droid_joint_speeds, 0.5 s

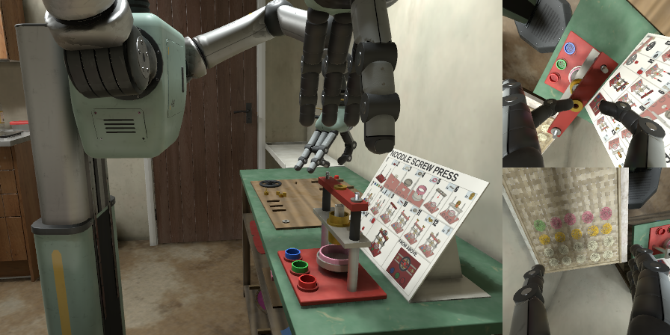R joints 5 139 -11 102 -73 46 13, 376 -546 440, 0 0 -100, 0 100 0, 126, tips 0 -75 145, 23 74 147, 0 74 147, -23 74 147. L joints 117 14 -112 100 -70 23 31, 502 32 268, 0 0 -100, 81 59 0, 35, tips 0 27 129, 23 -98 133, 0 -25 131, -23 -102 129. Torso joints 749. Base. Camera 291 -858 469, 1 97 -22, 100 -1 -1

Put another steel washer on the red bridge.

[0.00, 0.00, 0.00, 0.00, 0.00, 0.00, 0.00, 0.00, 0.000, 0.000, 0.000, 0.000, 0.000, 0.000, 0.000, 0.000, 0.000, 0.000, 0.000, 0.000, -0.03, 0.63, -0.24, 0.48, 0.08, -0.31, -0.21, 0.73, 0.000, 0.000, 0.000, 0.000, 0.000, 0.000, 0.000, 0.000, 0.000, 0.000, 0.000, 0.000, 0.001, 0.000, 0.000, 0.000]
